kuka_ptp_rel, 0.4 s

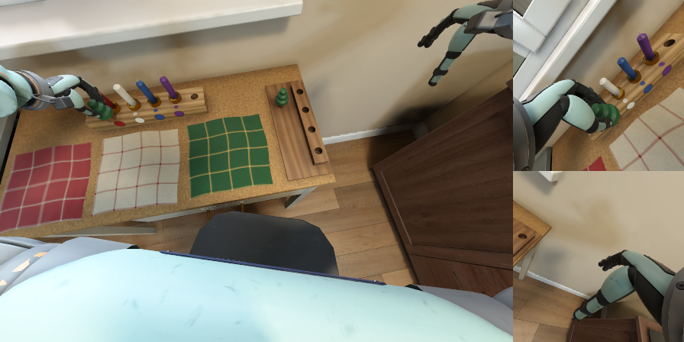R joints 136 90 -122 122 -121 60 -132, 519 -279 984, 0 0 -100, 100 0 0, 81, tips 13 -10 103, 18 89 104, 3 90 105. L joints -18 77 33 129 83 -82 68, 404 447 893, 1 -1 -100, -97 -25 -1, 23, tips 13 -21 105, 19 -57 106, 3 -56 105. Torso joints 173. Base. Head 7 59. Camera 165 9 1259, 31 6 -95, 12 -99 -3

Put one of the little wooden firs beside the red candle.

R: PTP_REL {A1 -0.11, A2 -0.14, A3 0.00, A4 -0.13, A5 0.04, A6 -0.10, A7 0.04}
L: PTP_REL {A1 -1.65, A2 -5.40, A3 4.53, A4 -10.06, A5 -0.92, A6 2.56, A7 -11.06}
L: GRIP(8.7)
